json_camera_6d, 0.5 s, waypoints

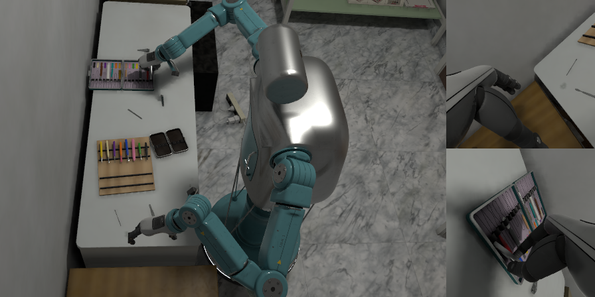R -296 -325 1883, -6 15 99, -100 3 -7, 1, tips 15 34 124, 16 57 126, 7 44 70. L -201 258 1340, -13 56 82, 99 0 15, 96, tips 15 12 123, 21 -106 124, 4 -106 125. Base. Camera 1598, 13 -56 -82
{"right": {"position": [-0.296, -0.325, 1.883], "rotation": [0.037, 0.988, -0.147, -0.997, 0.027, -0.069], "gripper": 0.001, "thumb": [0.015, 0.034, 0.124], "index": [0.016, 0.057, 0.126], "middle": [0.007, 0.044, 0.070]}, "left": {"position": [-0.201, 0.258, 1.340], "rotation": [-0.085, -0.825, 0.558, 0.988, 0.002, 0.155], "gripper": 0.096, "thumb": [0.015, 0.012, 0.123], "index": [0.021, -0.106, 0.124], "middle": [0.004, -0.106, 0.125]}, "base": [0.000, 0.000, 0.000]}

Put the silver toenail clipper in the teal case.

{"right": {"position": [-0.295, -0.313, 1.876], "rotation": [0.036, 0.988, -0.147, -0.997, 0.027, -0.069], "gripper": 0.001, "thumb": [0.015, 0.036, 0.124], "index": [0.016, 0.054, 0.125], "middle": [0.007, 0.044, 0.071]}, "left": {"position": [-0.201, 0.258, 1.340], "rotation": [-0.085, -0.825, 0.558, 0.988, 0.002, 0.155], "gripper": 0.096, "thumb": [0.015, 0.012, 0.123], "index": [0.021, -0.106, 0.124], "middle": [0.004, -0.106, 0.125]}, "base": [0.000, 0.000, 0.000]}
